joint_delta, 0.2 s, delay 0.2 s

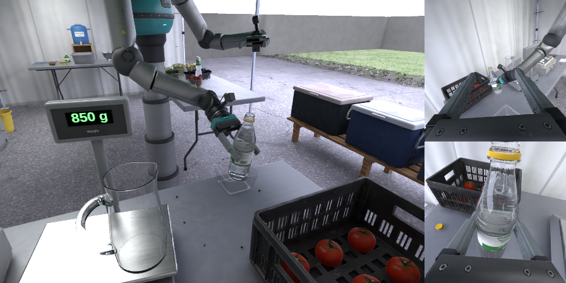R joints 13 23 -43 71 -42 -57 -80, 480 -284 243, 72 -50 -47, -56 -83 1, 63. L joints 13 33 -8 89 -62 80 -86, 393 93 507, 8 -99 -7, -99 -7 -8, 80. Torso joints 541. Camera 615 -907 580, -33 84 -43, 93 36 0

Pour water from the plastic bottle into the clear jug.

R458551584640665346386497 L499500501501500500500500
